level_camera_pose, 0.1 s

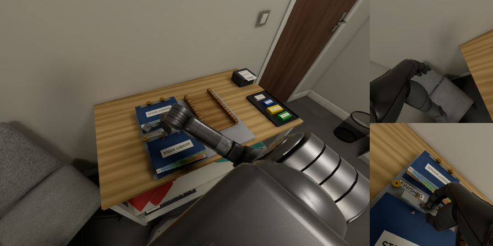R -81 564 423, 0 100 0, -41 0 91, 13, tips 13 34 123, 23 61 125, 6 64 126, -10 43 56, -22 42 51. L -465 221 235, 0 100 0, 62 0 -79, 96, tips 15 12 123, 21 -106 124, 4 -106 125, -13 -107 122, -28 -104 102. Base. Head -38 50. Camera 662, 0 77 64, 100 0 0
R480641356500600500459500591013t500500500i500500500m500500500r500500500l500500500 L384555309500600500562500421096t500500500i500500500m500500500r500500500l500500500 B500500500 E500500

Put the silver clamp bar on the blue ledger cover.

R479640360501600503459498591000t506517494i498489496m499486493
